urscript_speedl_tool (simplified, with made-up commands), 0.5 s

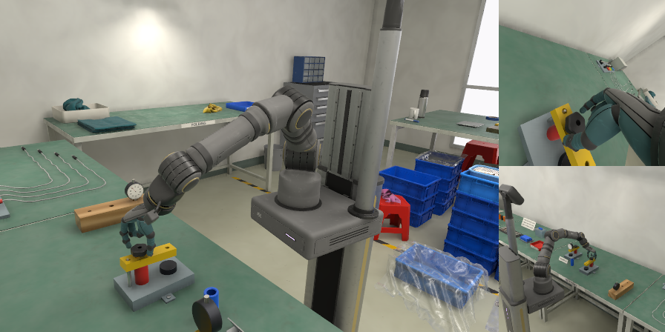R -225 412 653, 0 100 0, -90 0 43, 30, tips 13 10 105, 12 69 105, 6 37 57. Base. Camera 1324, 1 32 95, 100 -3 0

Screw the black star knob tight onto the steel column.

speedl(in_tool([-0.001, -0.002, 0.004, 0.01, 0.00, -1.76]), a=5)
rq_move(159)
set_thumb([0.000, 0.000, 0.000])
set_index([0.000, 0.000, 0.000])
set_middle([0.000, -0.001, 0.005])
set_base([0.000, 0.000, 0.000])
